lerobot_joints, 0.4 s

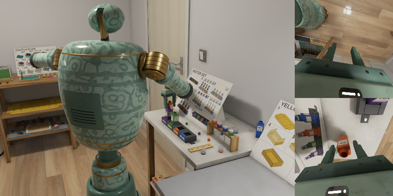R joints 57 15 -51 68 85 -118 18, 547 -137 59, 0 1 -100, -86 51 0, 56. L joints 71 72 -70 109 117 -108 25, 418 385 177, 0 -1 -100, 71 71 -1, 46. Torso joints 375. Base. Camera -1006 -667 691, 86 38 -33, 40 -92 -3
{"right_j1.pos": 56.6, "right_j2.pos": 14.6, "right_j3.pos": -51.4, "right_j4.pos": 68.0, "right_j5.pos": 85.4, "right_j6.pos": -117.9, "right_j7.pos": 17.8, "right_grip.pos": 51, "left_j1.pos": 70.7, "left_j2.pos": 72.5, "left_j3.pos": -69.7, "left_j4.pos": 109.3, "left_j5.pos": 116.9, "left_j6.pos": -107.9, "left_j7.pos": 25.1, "left_grip.pos": 42, "t1.pos": 374.6, "forward.pos": 0.0, "left.pos": 0.0, "turn_left.pos": 0.0}

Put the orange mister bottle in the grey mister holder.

{"right_j1.pos": 56.6, "right_j2.pos": 14.6, "right_j3.pos": -51.4, "right_j4.pos": 67.8, "right_j5.pos": 85.4, "right_j6.pos": -117.9, "right_j7.pos": 17.8, "right_grip.pos": 0, "left_j1.pos": 70.7, "left_j2.pos": 72.5, "left_j3.pos": -69.7, "left_j4.pos": 109.2, "left_j5.pos": 116.9, "left_j6.pos": -107.9, "left_j7.pos": 25.1, "left_grip.pos": 42, "t1.pos": 374.6, "forward.pos": 0.0, "left.pos": 0.0, "turn_left.pos": 0.0}
